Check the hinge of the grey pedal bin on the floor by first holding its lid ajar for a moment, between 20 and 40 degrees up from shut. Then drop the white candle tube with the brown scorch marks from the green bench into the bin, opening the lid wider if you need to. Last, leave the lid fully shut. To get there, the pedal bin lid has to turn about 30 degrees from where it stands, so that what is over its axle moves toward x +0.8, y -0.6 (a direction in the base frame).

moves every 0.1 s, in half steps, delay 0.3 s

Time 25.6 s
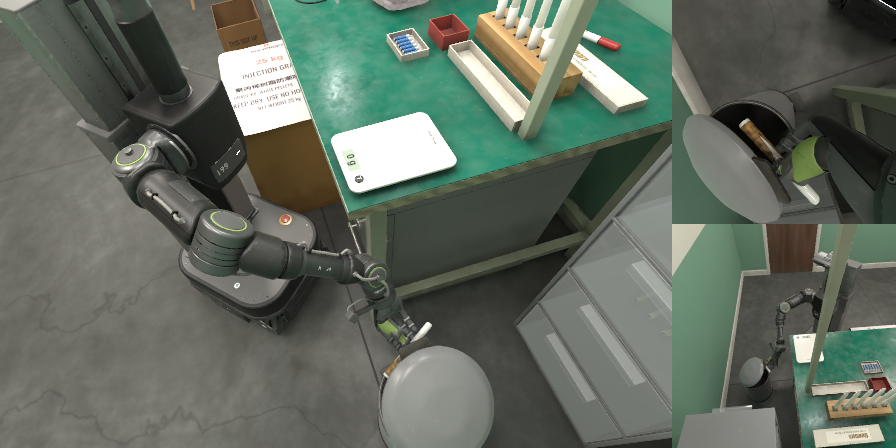C556 R519715310562537431475593528011t516535614i525563613m506561614r489557611l472559599e439628332

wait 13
R506482490
R515468476
R523456461
R526454454
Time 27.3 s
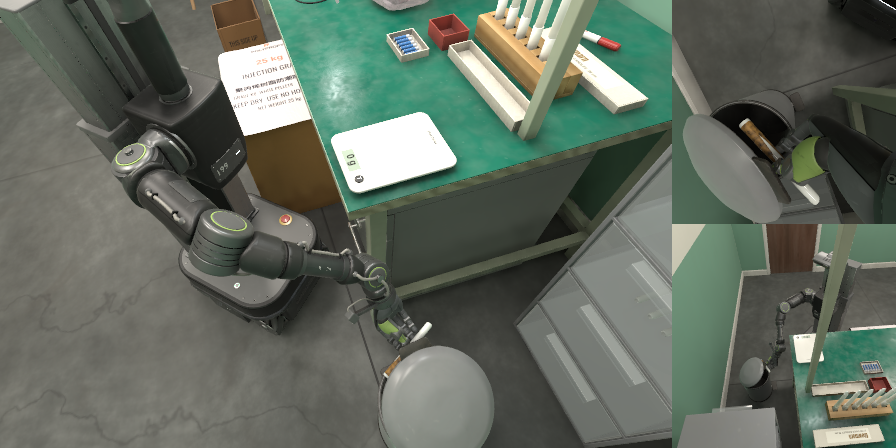C556 R519715310562538431475593528011t516535614i525563613m506561614r489557611l472559599e439628332

R530458447500498500500
R530464449
R524474457
R516482469t502514495i500494498m500496498r500498499
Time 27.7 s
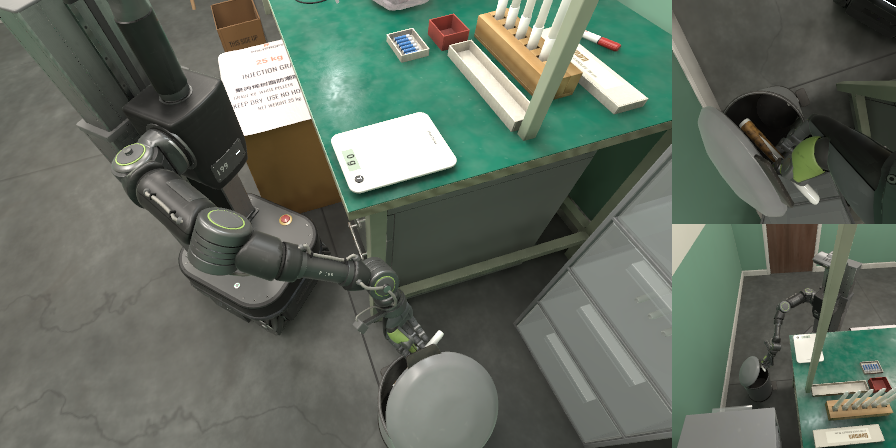C556 R524706301562538432475593528011t516535614i525563613m506561614r489557611l472559599e439627331

R509492484t501505499i500498500m500499500r500499500
R503496497t500499500i500501500m500501500r500501500l500501500
Rt500499500i500502500m500502500r500502500l500502500
Rt500499500i500503501m500502500r500503500l500503500
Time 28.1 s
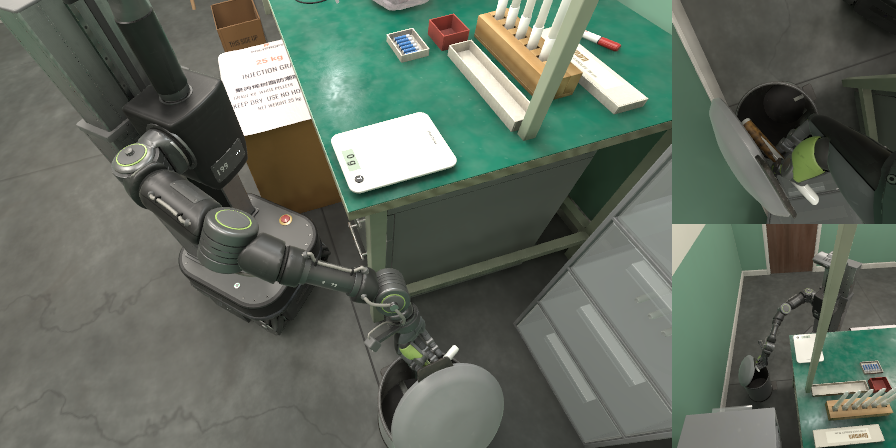C556 R529702293563538432475593528011t516535614i525563613m506561614r489557611l472559599e441630334

Rt500499500i500504501m500503500r500503500l500503500
Rt500495499i500507501m500506500r500507500l500507501
Rt500490499i500511501m500511500r500514500l500514500
Rt501488499i500508501m500510500
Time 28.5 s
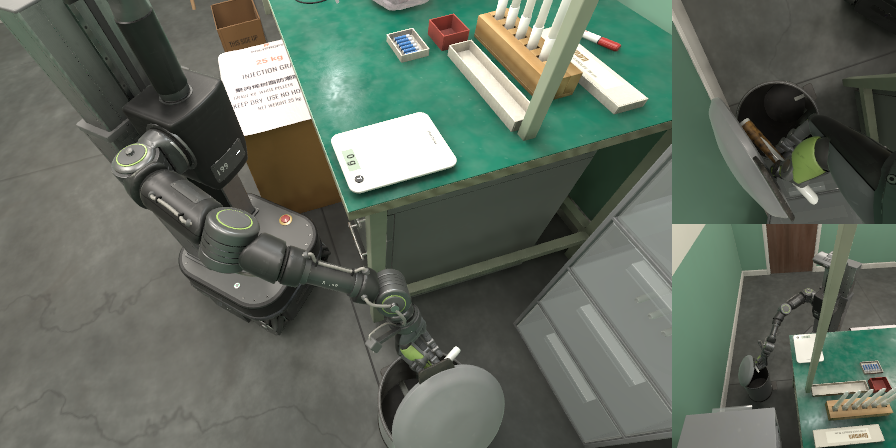C556 R529702293563538432475593528015t516533614i525565613m506563614r489559611l472561599e441631334

Rt501490499m500507500r500509500l500509499
Rt501493499r500505500
hold
Rt500497500
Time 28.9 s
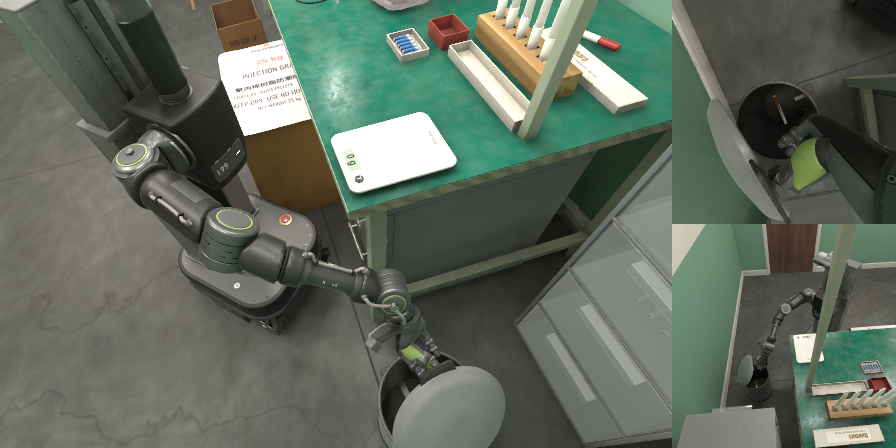C556 R529702293563538432475593528033t516525613i525574614m506573614r489572611l472574599e441631334

Rt500499501
hold
Rt499501501
Rt499501501
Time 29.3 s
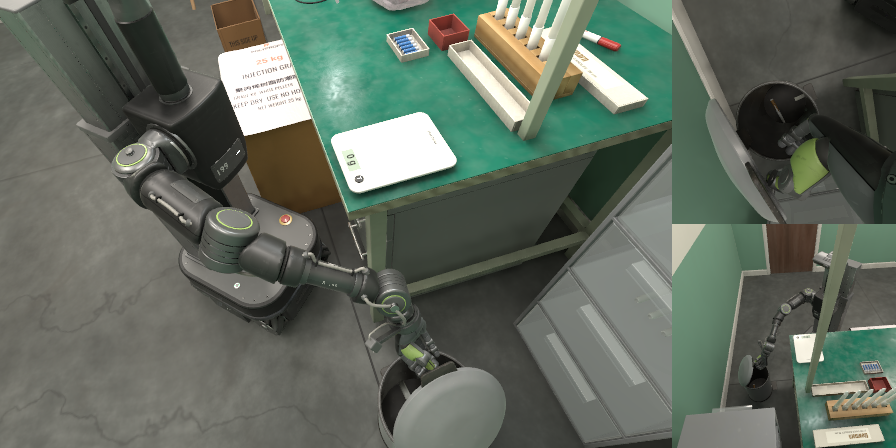C556 R529702293563538432475593528038t517521612i525575614m506575614r489575611l472574599e441631334

Rt499502501
hold
Rt500502500
R500498503
Rt500501500
hold
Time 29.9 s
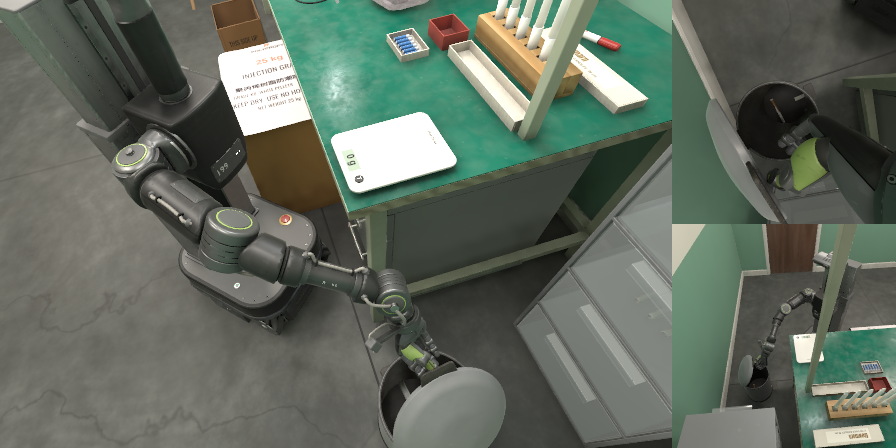C556 R529702293563538432475593528035t516524614i525575614m506575614r489575611l472575599e441631334

Rt500501500
hold
R494504510t501500500
R482516530
R470532548499502502500e490488487
R461548564t500499500e492490491
R460564568e497502497
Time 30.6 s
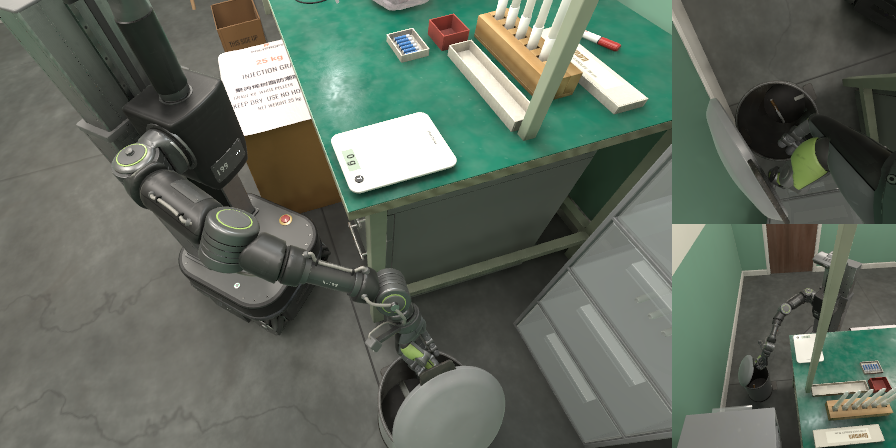C556 R529702294563538432475593528033t516526613i525575614m506575614r489575611l472575599e441630334

R461578567e503518505
R466590558e510532516
R471596546e510548522
R477594539e511560528
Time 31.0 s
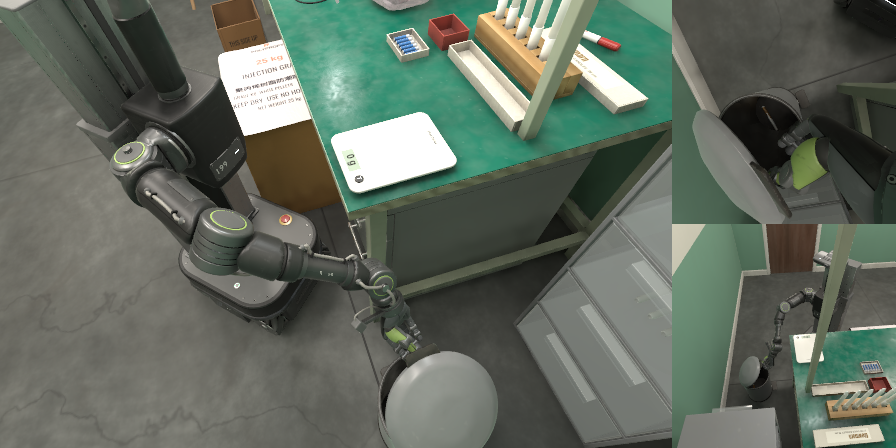C556 R521712306562537431474593527034t517525613i525575614m506575614r489575611l472575599e439628332

R484588528
R490572518
R495554509
R497536503
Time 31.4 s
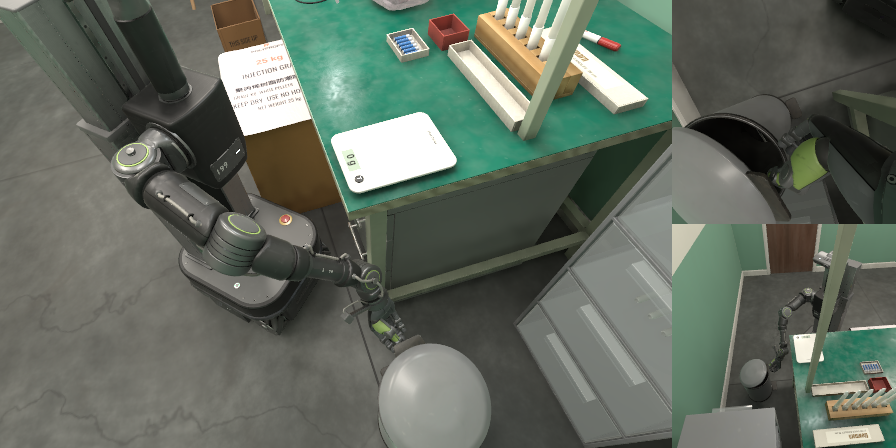C556 R515733316562538431474593528034t516525613i525575614m506575614r489575611l472575599e442639337

R499522502
R500514500
R500508500
R500506500t500499500
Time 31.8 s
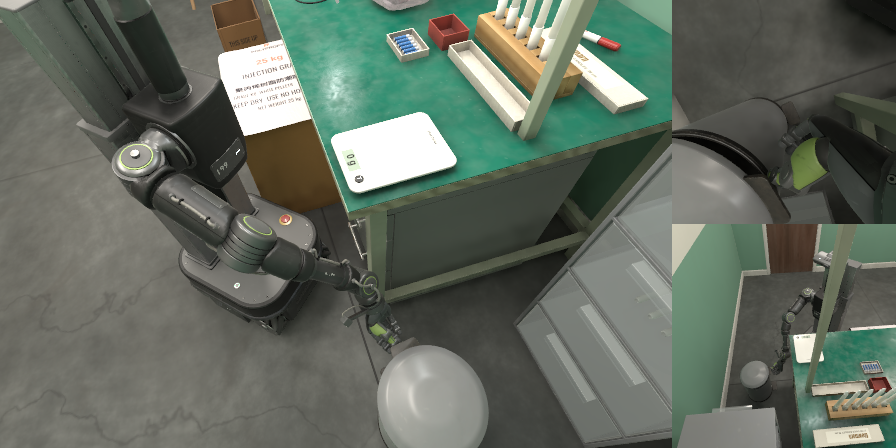C556 R514746319562538431474593527034t516525613i525575614m506575614r489575611l472575599e443649343

R500506500
R500504500
R500506500
R500506500t500498500
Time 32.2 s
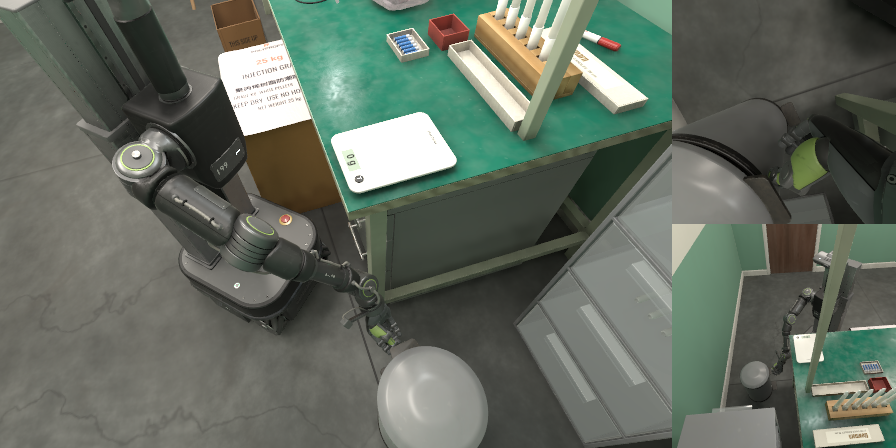C556 R514749319562538431474593527033t516526613i525575614m506575614r489575611l472575599e442652345

R500506500
R500506500
R499506502
R499504502
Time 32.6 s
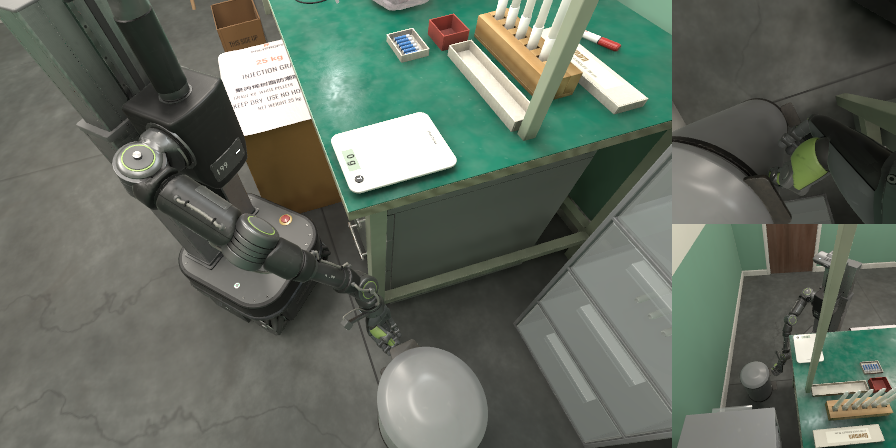C556 R514750319562538431474593528033t516526613i525575614m506575614r489575611l472575599e442654347

hold
Rt500501500
hold
R500498500
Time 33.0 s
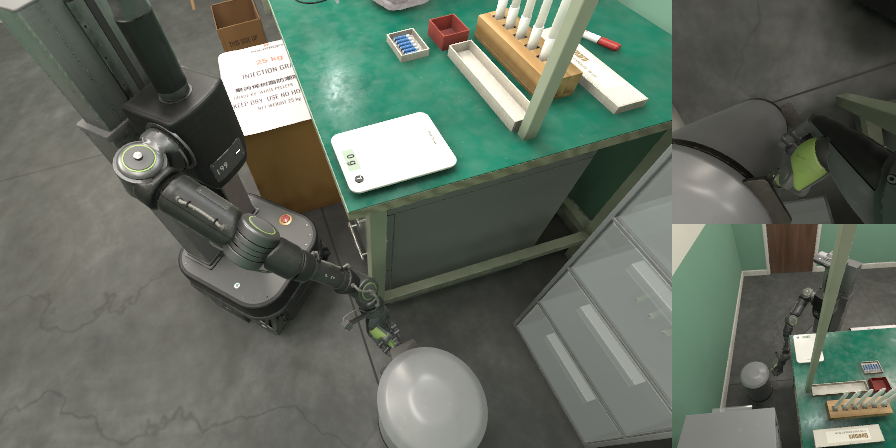C556 R514752319562538431474593527035t516524613i525575614m506575614r489575611l472575599e442656348

hold
hold
R492498512506500505500
R488496524512500510500
R484494534518500516500
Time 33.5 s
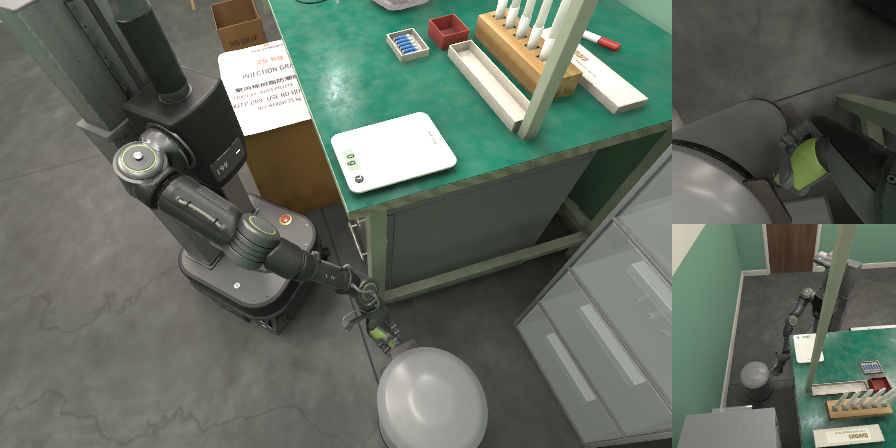C556 R514752319562538431474593528034t516525613i525575614m506575614r489575611l472575599e442656348

R482488542523500520500
R485454532518500516500e495458459
R493418515512500510500t500496500i500504500m500504500r500504500l500505499e492434445
R502398494t500491500i500509499m500509500r500510500l500509498e489424448
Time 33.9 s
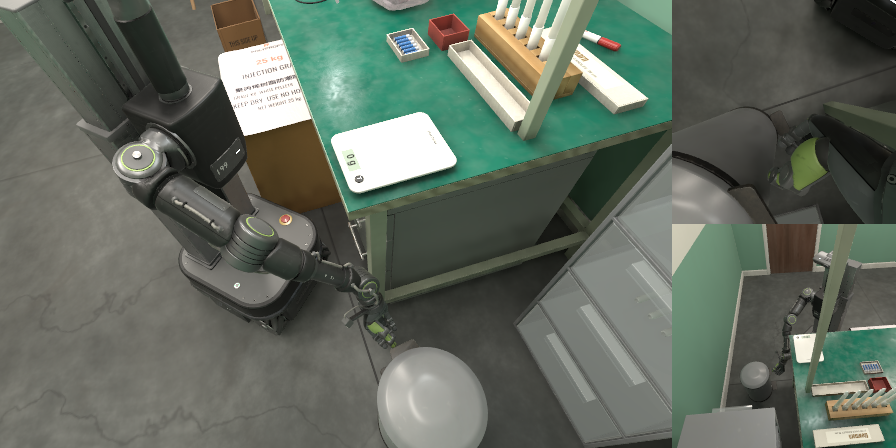C556 R511752324558550436466586537034t516525613i525575614m506575614r489575611l472575599e442653346

R509392484t500486500i500514499m500514500r500513500l500512497e487428457
R512394474t500483500i500516498m500517500r500516500l499513495e485436466
R514396465t500481500i500516497m500518500r500514500l499513494e482442472
R516404463t500486500i500512497m500513500r499511499e484452479
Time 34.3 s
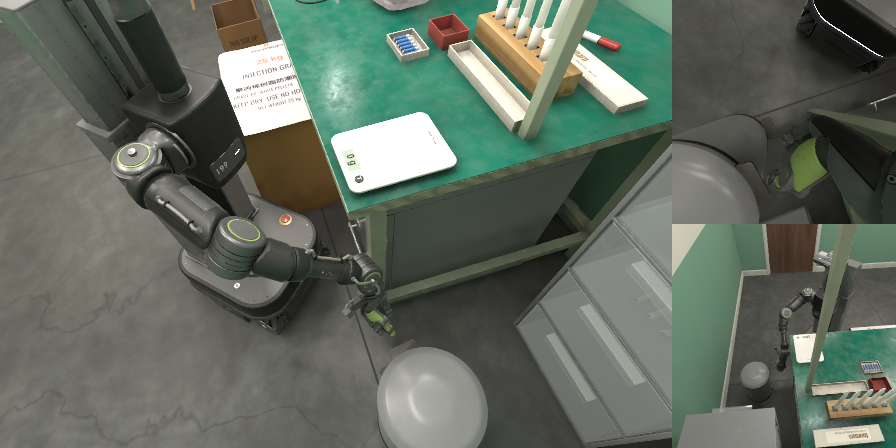C556 R510735327555559441461581544045t516520613i525580614m506581614r489582611l472581598e440640336

R515410468e483460483
R511432478t500497500r500503499l499505497
R507452482
R505476491r500501500l499504498
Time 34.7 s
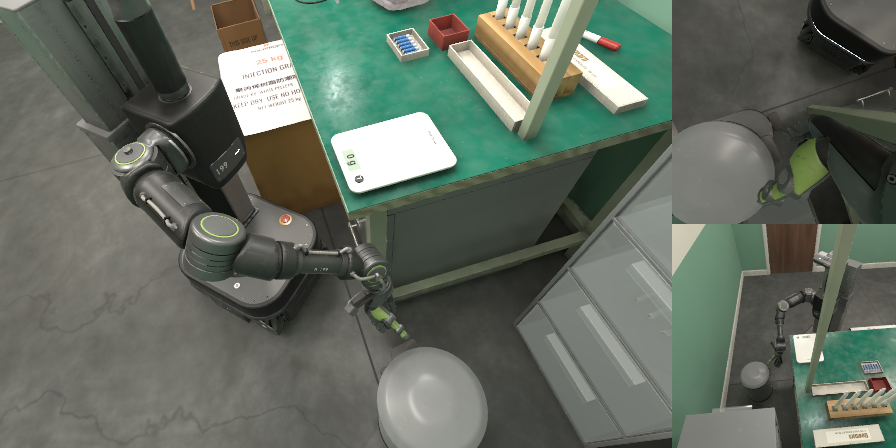C556 R513714319555559441461581544084t516500613i525599610m506601615r489599611l472593593e437628329

R503490497
Rr500501500
hold
hold
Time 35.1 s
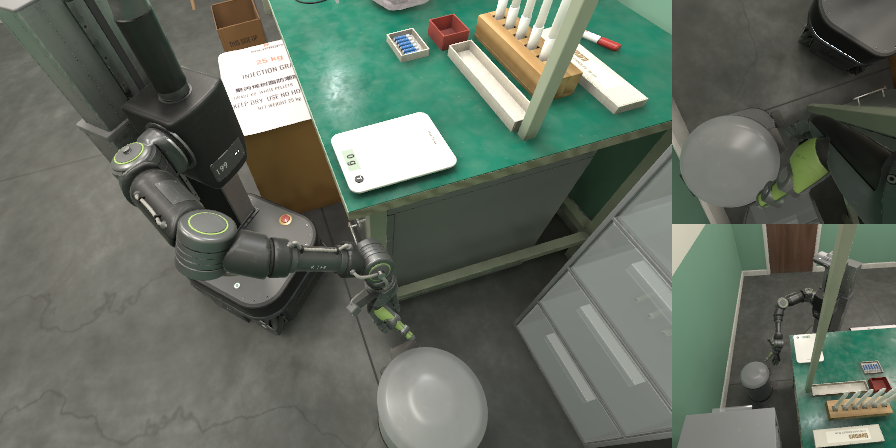C556 R514705316555559440461581544084t516498613i525601610m506602615r489601610l471596592e435623328

hold
hold
hold
hold
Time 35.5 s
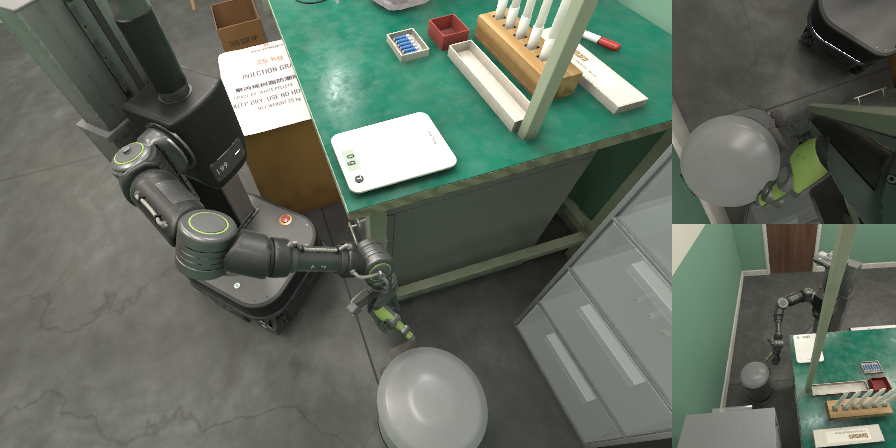C556 R514705316555559440461581544084t516498613i525601610m506602615r489602610l471597591e435623328

hold
hold
hold
hold
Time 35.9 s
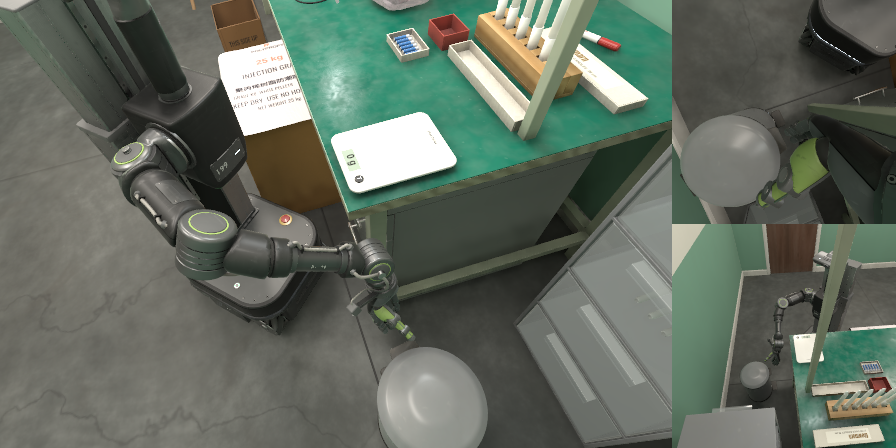C556 R514705316555559440461581544084t516498613i525601610m506602615r489602610l471597591e435623328

done
